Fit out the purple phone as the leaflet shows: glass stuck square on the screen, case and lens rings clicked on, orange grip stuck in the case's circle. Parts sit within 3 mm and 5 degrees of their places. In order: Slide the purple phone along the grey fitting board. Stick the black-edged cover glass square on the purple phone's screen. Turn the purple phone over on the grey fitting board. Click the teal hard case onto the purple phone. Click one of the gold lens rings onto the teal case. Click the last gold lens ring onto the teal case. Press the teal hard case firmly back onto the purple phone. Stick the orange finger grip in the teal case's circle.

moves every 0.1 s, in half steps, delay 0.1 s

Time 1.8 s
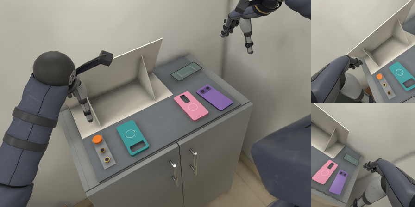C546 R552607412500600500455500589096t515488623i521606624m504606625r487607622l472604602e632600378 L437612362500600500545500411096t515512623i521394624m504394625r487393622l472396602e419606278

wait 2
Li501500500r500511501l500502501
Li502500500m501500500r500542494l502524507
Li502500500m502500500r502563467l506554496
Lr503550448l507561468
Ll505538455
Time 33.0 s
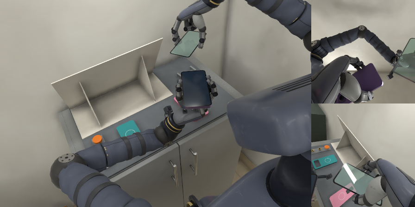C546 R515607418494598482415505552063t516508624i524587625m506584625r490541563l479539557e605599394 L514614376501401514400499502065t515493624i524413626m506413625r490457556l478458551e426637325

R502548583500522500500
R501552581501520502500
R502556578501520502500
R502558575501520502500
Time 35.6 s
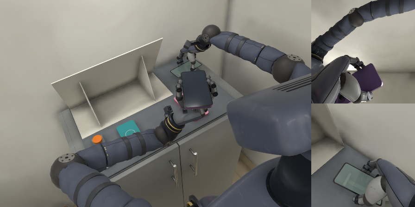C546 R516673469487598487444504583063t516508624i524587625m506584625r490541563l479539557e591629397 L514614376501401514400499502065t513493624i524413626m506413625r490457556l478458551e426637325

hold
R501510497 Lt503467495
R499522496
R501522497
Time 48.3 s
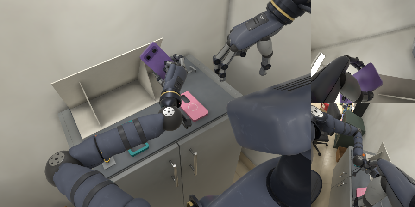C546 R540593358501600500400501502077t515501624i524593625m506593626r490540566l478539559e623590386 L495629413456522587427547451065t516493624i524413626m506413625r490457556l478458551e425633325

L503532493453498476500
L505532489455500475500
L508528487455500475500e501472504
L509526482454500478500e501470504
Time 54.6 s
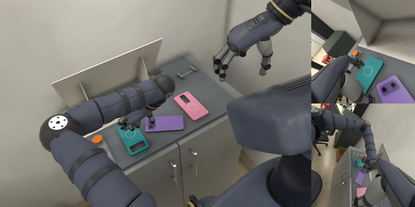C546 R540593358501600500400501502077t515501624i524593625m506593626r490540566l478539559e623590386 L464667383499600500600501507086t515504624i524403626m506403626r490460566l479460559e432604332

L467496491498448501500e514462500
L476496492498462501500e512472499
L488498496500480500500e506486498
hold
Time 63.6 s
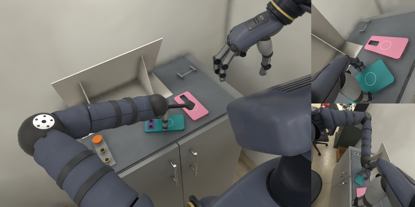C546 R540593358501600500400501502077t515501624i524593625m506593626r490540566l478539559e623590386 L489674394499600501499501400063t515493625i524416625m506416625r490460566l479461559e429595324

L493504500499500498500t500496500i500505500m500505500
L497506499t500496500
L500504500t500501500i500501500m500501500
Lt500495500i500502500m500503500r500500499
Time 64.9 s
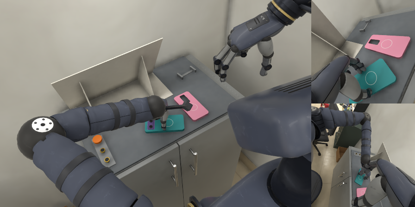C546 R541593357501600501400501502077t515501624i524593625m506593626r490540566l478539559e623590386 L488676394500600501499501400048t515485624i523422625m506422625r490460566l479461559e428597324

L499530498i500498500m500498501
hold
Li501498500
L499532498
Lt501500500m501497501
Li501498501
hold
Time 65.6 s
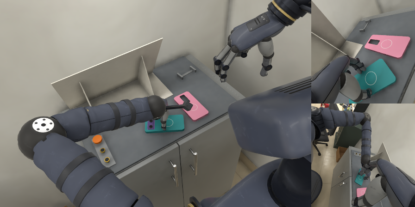C546 R541593357501600501400501502077t515501624i524593625m506593626r490540566l478539559e623590386 L488676394500600501499501400049t514486624i524422625m506422625r490460566l479461559e428597324

hold
L498510497
L498488497t502499501i500498500m500497501
L498458501t501500501
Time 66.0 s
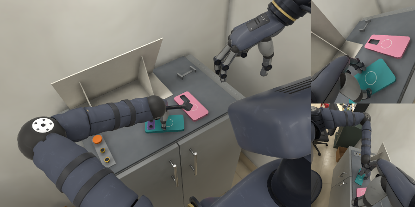C546 R541593357501600501400501502077t515501624i524593625m506593626r490540566l478539559e623590386 L488676394500600501499501400050t515485624i524420626m507420625r490460566l479461559e428597324

L500434500i499501500m500501500e502460482
L502452496t499500500e504468488
L501482497
hold
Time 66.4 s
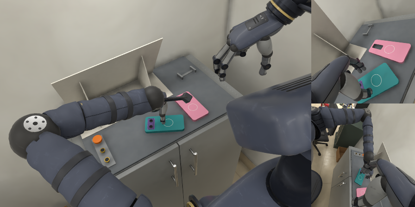C546 R540592357501600501400501502077t515501624i524593625m506593626r490540566l478539559e623590386 L488666394500600501499501400050t516485625i524420626m507420626r490460566l479461559e428591321

Lm499501500
hold
L502500499
Lt500501500i500499500m500501499
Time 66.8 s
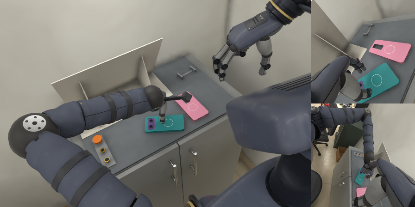C546 R540593358501600500400501502077t515501624i524593625m506593626r490540566l478539559e623590386 L487666394500600500499500400049t515485625i523421626m506421626r490460566l479461559e428591321

Lt500507501i498492501m500510495
Lt500516501i496486501m499526480
Lt500521499i495479498m500532462
Lt501516498i495482497m501522458
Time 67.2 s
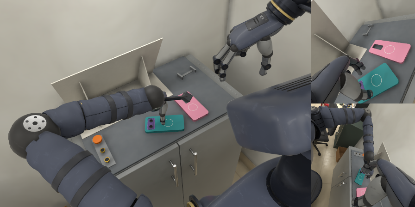C546 R540593358501600500400501502077t515501624i524593625m506593626r490540566l478539559e623590386 L488666394500600501499501400054t515493626i522413627m505434618r490460566l479461559e428591321

Lt500512497i495488497m501509472
Li497496499m500501489
Lt500504499m500500496
hold
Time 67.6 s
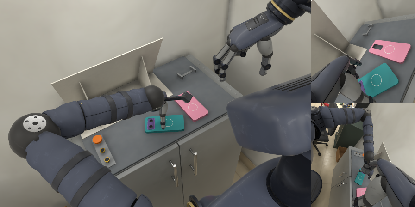C546 R540593357501600500400501502077t515501624i524593625m506593626r490540566l478539559e623590386 L488666394500600501499501400070t515510623i515394624m506456577r490460566l479461559e428591321

hold
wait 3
L486500490500490500500t500497501i500503501
L469500479500478500500t500493502i500504501
L457500468500472500500i500504501
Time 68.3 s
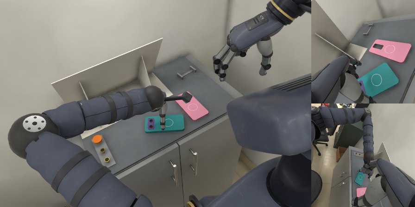C546 R540593358501600500400501502077t515501624i524593625m506593626r490540566l478539559e623590386 L487666393500600500502500400071t515512623i515395624m506456575r490460566l479461559e427591320

L451502463500466500500t500492501i500507501
L448502462500464500500t500495500i500507500e484496469
L450502464498464501500t500496500
L450502464498464501500t500497500i500504500
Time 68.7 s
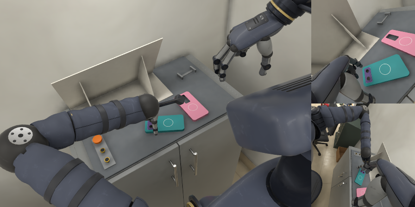C546 R540593357501600500400501502077t515501624i524593625m506593626r490540566l478539559e623590386 L476667386500600501526501403057t515502625i515404626m506456575r490460566l479461559e423591313

L450502461498462501500t500496500i500506497
L448502462500462500500t500496500i500506496
L448502462500464500500t500496498i500506492e487500470
L448502462498464501500t500495495i500504492
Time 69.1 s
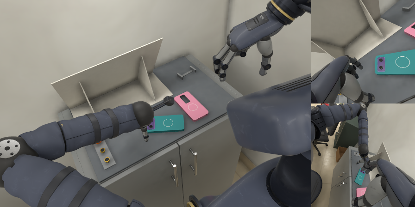C546 R540593358501600500400501502077t515501624i524593625m506593626r490540566l478539559e623590386 L465667378500600501552501415049t515498625i515412623m506456575r490460566l479461559e419592307

L450500464498464501500t500495493i500504492
L450500464498464501500t500491487i500504493
L450502464498464501500t500492493i500503498m500500499r500500499e480526470
L448502462498462501500t499495501i500507497m500500498r500500498l500500499
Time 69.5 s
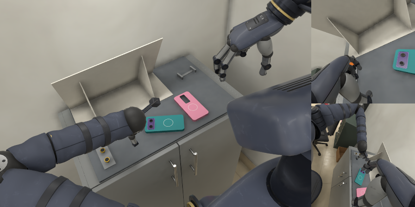C546 R540593358501600500400501502077t515501624i524593625m506593626r490540566l478539559e623590386 L454667369500600500574500432038t516490617i516418612m506456575r490460566l479461559e416593299

L448502462500462500500t500499497i501505496m500501500r500500499l500501500
L450502464500464500500t501492493r500500501
L451502463498464501500i501504498m500500501r500500501l500500501
L458500470498470501500t501493496i500505500
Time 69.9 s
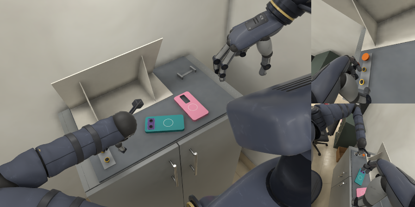C546 R540593358501600500400501502077t515501624i524593625m506593626r490540566l478539559e623590386 L442667361500600500590500456028t516483611i516425608m506457574r490460566l479461559e412598292

L469500479500478500500t500498498i500505500
L483502489t500499499i500505500
L495500496498496501500
Lt501498500i500502500
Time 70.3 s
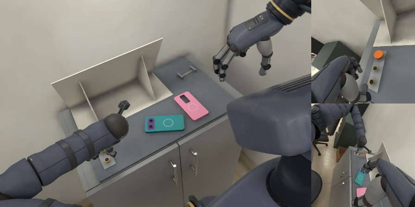C546 R540593357501600500400501502077t515501624i524593625m506593626r490540566l478539559e623590386 L435668356500600500596500472019t516477606i517430608m506456575r490460566l479461560e411600287

Lt501500500i500502500
L502506499t500498500i500501500
L503532501t500499500i500502500m500500499l500500499e499502510
L504554499t500497499i501503499m500500497r500500497l500500498e497522517
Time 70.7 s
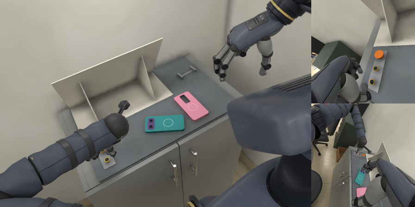C546 R540593358501600500400501502077t515501624i524593625m506593626r490540566l478539559e623590386 L435668356500600500596500472016t517476606i517433608m506456575r490460566l479461560e411600288

L503548501502502499500t500499500i500501500m500501500r500499500l501500500e495532511
L502532499t500499500i500499500m500500501r500500501e498522504
L500520500l500500501e499510503
L500512500500500500500e501508504
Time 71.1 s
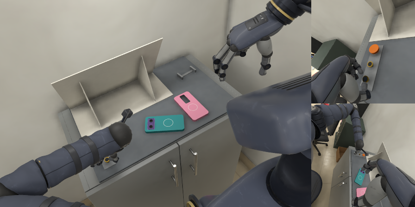C546 R540593358501600500400501502077t515501624i524593625m506593626r490540566l478539559e623590386 L436678356500600500596500472013t517474606i518434608m506457574r490459566l479461559e410605290

Le499506503
hold
L500500500
Lt500496500i500504500
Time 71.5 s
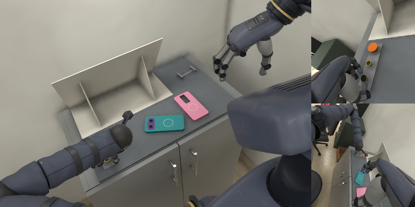C546 R540593358501600500400501502077t515501624i524593625m506593626r490540566l478539559e623590386 L436679356500600500596500472013t517473606i517433608m506457574r490460566l478461560e410606291

Li500505500
Lt501496500i501505500
Li501505500
Lt500498500i500505500
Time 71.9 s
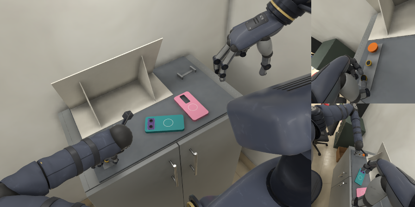C546 R540593358501600500400501502077t515501624i524593625m506593626r490540566l478539559e623590386 L436679356500600500596500472007t517469606i518438608m506457574r490460566l478461560e410606291

Lt500498500i500504500
Lt500500499i500501499r500500499
Lt500499499i500502498m500500497r500500497l501500498
hold
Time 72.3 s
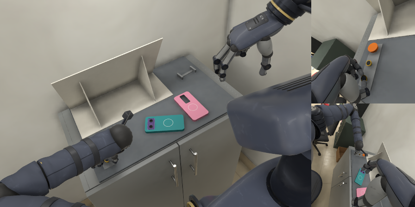C546 R540593357501600500400501502077t515501624i524593625m506593626r490540566l478539559e623590386 L436679356500600500596500472006t517469606i518440608m506457574r490460566l478461560e410606291

Lt501497499i501504499m500500497r500500497l501500497
Lm500500497r500500497
Lt500497499m500500497r500500497l500500498
Lm500500497l500499498
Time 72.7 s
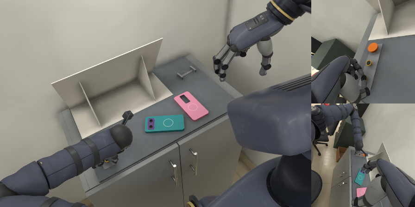C546 R540593357501600500400501502077t515501624i524593625m506593626r490540566l478539559e623590386 L436679356500600500596500472006t518469607i518440608m506456570r490460562l479461556e410606291

Lm500500497r500499498
L500494500
L500488500l500499499
L500480500
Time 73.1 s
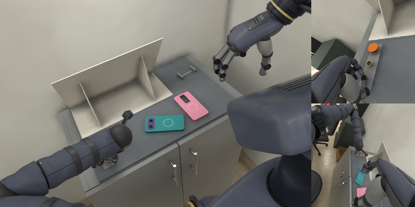C546 R540593358501600500400501502077t515501624i524593625m506593626r490540566l478539559e623590386 L436678356500600500596500472005t518469607i518440608m506456566r490459560l479460555e410606291

L505474504
L526472528500504500500
L551476555500510500500
L564484568500512500500e533472586
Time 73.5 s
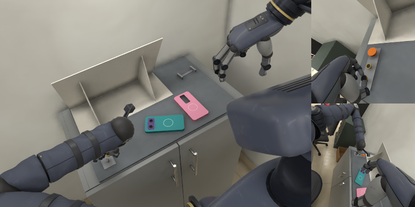C546 R540593357501600501400501502077t515501624i524593625m506593626r490540566l478539559e623590386 L440673360500600500595500469005t518469607i518440609m506456566r490459560l479459554e411604293

L567492571500512500500e540476589
L567496571500514500500e541486583
L564500568500514500500e546492580
L564502568502512499500e547498574
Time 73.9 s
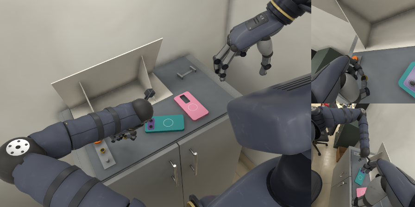C546 R540593358501600500400501502077t515501624i524593625m506593626r490540566l478539559e623590386 L454671376500600500592500460005t518469607i518440608m506456566r490459560l479459554e419599312

L565506569502512499500e550502572
L565510569500512500500e553504568
L560514565500512500500e554510563
L548518550502510499500
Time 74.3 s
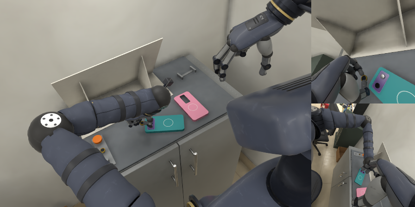C546 R540593358501600501400501502077t515501624i524593625m506593626r490540566l478539559e623590386 L469673391500600499588500452005t518468607i518440609m506456566r490459560l479459554e430599328

L531520532502508499500
L516512516
L503504505
hold
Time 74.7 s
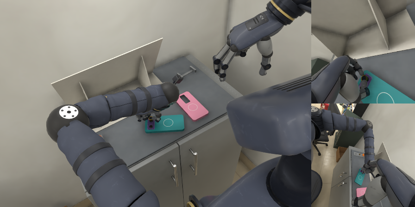C546 R540593358501600500400501502077t515501624i524593625m506593626r490540566l478539559e623590386 L475677398500600499585499448005t518468607i518440609m506456566r490459560l479459554e437602336

hold
L497504499
L496510498
L496512498
L499510498
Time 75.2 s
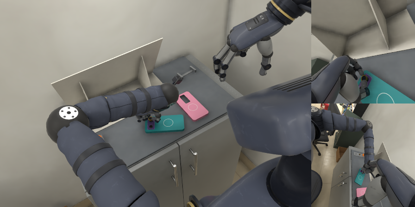C546 R540593358501600500400501502077t515501624i524593625m506593626r490540566l478539559e623590386 L474678397500600500585500448005t518468607i518440609m506456566r490459560l479459554e437602336

L500508500
L501506502
hold
L500500500t500496498i500504498r499499499
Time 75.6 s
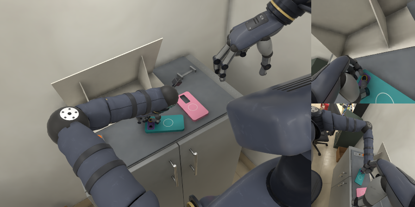C546 R540593358501600500400501502077t515501624i524593625m506593626r490540566l478539559e623590386 L474679397500600500585499448005t517468607i519440608m506456566r490459560l479459554e437604336

hold
hold
L500502500t501494496i501507497m500499499l500500499
L500508500t501493496m500499498r500499498l500500498
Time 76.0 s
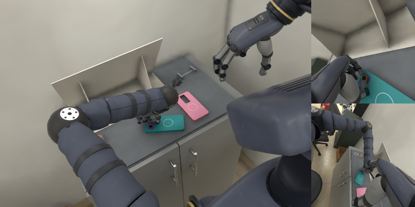C546 R540593358501600500400501502077t515501624i524593625m506593626r490540566l478539559e623590386 L474679397500600500585499448005t517468607i518440608m506456566r490458559l478459554e437604336

L500514500m500499498
L500518500500500500500m500500498r500499498l500499498
Li501508497
L500518500
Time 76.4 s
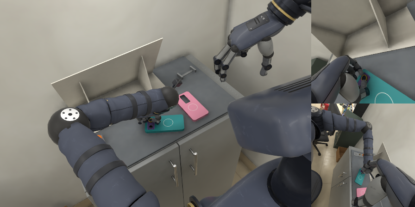C546 R541593357501600501400501502077t515501624i524593625m506593626r490540566l478539559e623590386 L474680397500600501585500448006t517468606i518440608m506455564r490458557l478459552e437604336

hold
L498518501
L498518501
hold
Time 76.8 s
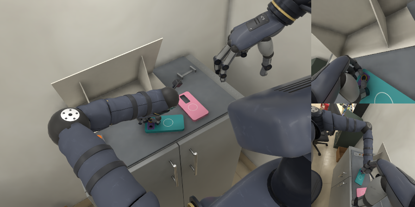C546 R541593357501600501400501502077t515501624i524593625m506593626r490540566l478539559e623590386 L474680397500600501585500448006t517468606i518440608m506456563r490457556l478458551e437604336

hold
L498512501
L498508501t501495498i501506498
L500504500t500498499i500502499
L500500500t500501500i500499500
L500490500t500503500i500498500
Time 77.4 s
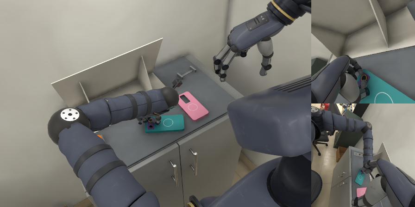C546 R540593357501600501400501502077t515501624i524593625m506593626r490540566l478539559e623590386 L474680397500600500585500448006t517468607i518440608m506456563r490457556l478458551e436604336

L496474498t500501500i500499500
L474460483500494500500t500504500i500495500m500501503r500501502l500501501
L452454467500490500500i499495500m500500506r500501504l501502505
L437464456500488500500m500500506l501501503e457476447
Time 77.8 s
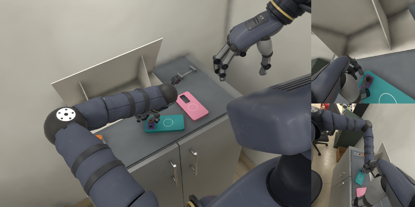C546 R541593358501600500400501502077t515501624i524593625m506593626r490540566l478539559e623590386 L472675396500600500586500449009t517470606i518437608m506456564r490458557l478458551e434602334

L428480450498486501500m500500506r500503504l501501505e457482442
L424492447498486501500m500501505r500501505l501501504e452494436
L426496446497488499500m500500504r500501505e452504431
L426498446497488499500l500500502e456506431
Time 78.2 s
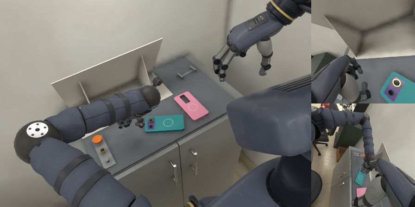C546 R540593357501600500400501502077t515501624i524593625m506593626r490540566l478539559e623590386 L457670385500600500591500458013t517473606i517433608m506457572r490460563l479460557e424598320

L424500447498488501500l500500501e459508428
L425502449500488500500e463512426
L428504450500488500500e469514429
L441502458498490501500e477512441
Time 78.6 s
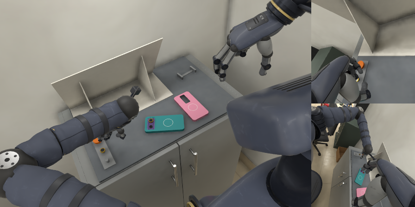C546 R540593357501600500400501502077t515501624i524593625m506593626r490540566l478539559e623590386 L440670373501600499594499467013t517473606i517433608m506456574r490460566l479461559e415600304

L456504467498492501500e486510457
L477502484
hold
L500500500
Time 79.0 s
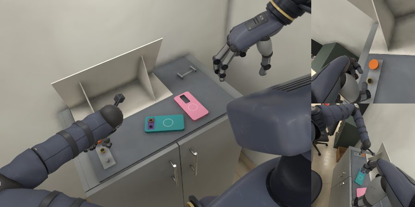C546 R540593357501600500400501502077t515501624i524593625m506593626r490540566l478539559e623590386 L430670366501600499596499472013t517473606i517433608m506456574r490460566l479461559e411603294

hold
L500502500
L502520499
L501536497503498501500
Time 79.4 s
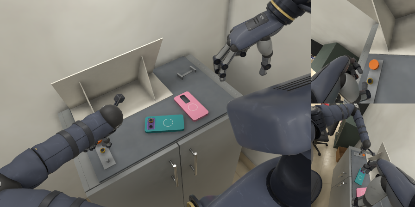C546 R540593358501600500400501502077t515501624i524593625m506593626r490540566l478539559e623590386 L430670366500600499596499472013t517473606i517433608m506456574r490460566l479461559e411603294

L501536497
L500528500500500500500
L500520500
L500512500
